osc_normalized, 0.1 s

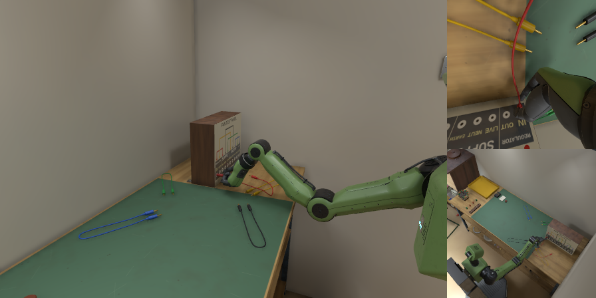R 766 -225 51, 88 -39 -26, -5 46 -88, 9, tips 15 29 124, 16 64 125, 6 43 74, -10 40 66. Base. Camera 286 706 478, 45 -85 -28, -88 -47 1

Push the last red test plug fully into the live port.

[-0.020, 0.011, 0.015, 0.000, 0.000, 0.000, 0.82, 0.000, 0.000, 0.000, 0.000, 0.000, 0.000, 0.000, 0.000, 0.000, 0.000, 0.000, 0.000, 0.000, 0.000, 0.000]
